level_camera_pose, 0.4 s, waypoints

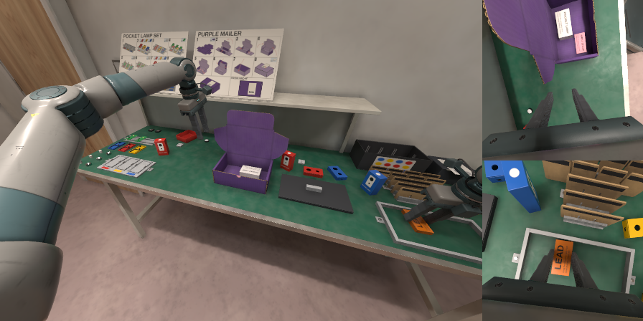R 600 473 336, 6 97 25, 97 0 -24, 43. L -172 311 668, 11 98 15, -31 17 -94, 48. Base. Camera 492, 0 57 82, 100 0 0
R650618334506597525597500476043 L457578417511598515469517406048 B500500500

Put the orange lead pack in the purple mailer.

R650619334506597525597500476034 L465573423521597511470517406048 B500499500
